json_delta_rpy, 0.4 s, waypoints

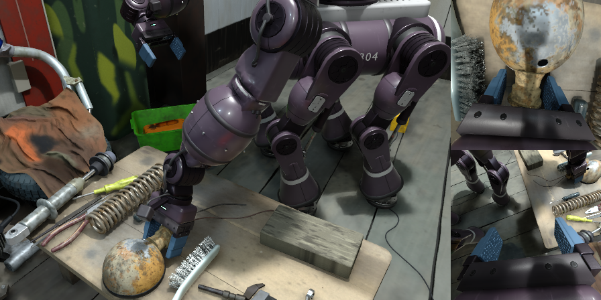R 511 -19 278, -43 66 -62, 80 59 7, 94. L 557 438 26, 34 30 -89, 65 -76 0, 64. Camera 519 1056 662, -13 -82 -55, -99 16 0

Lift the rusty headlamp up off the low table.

{"right": {"position": {"x": -0.1, "y": 0.1, "z": -0.1}}, "left": {"position": {"x": 2.6, "y": 1.4, "z": -5.4}, "rotation": {"roll": -0.5, "pitch": 0.1, "yaw": 0.0}, "grip": 0.26}}
